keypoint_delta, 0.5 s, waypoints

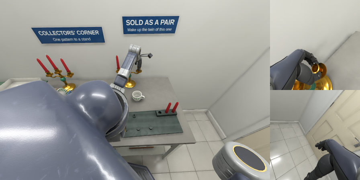R 494 472 -151, 0 100 0, 82 0 57, 96, tips 15 -12 123, 21 106 124, 4 106 125, -13 107 122, -28 104 102. L 32 482 722, 0 100 1, -17 1 -98, 21, tips 18 -29 124, 24 -65 126, 5 -64 125, -10 -43 56, -22 -41 51. Base. Head 55 46. Camera 664, 0 72 69, 100 0 0

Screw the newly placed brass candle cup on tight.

R501500500 L500504499493500516507500480t495479493i498513496m500509496r500500500l501500501 B500500500 E497500
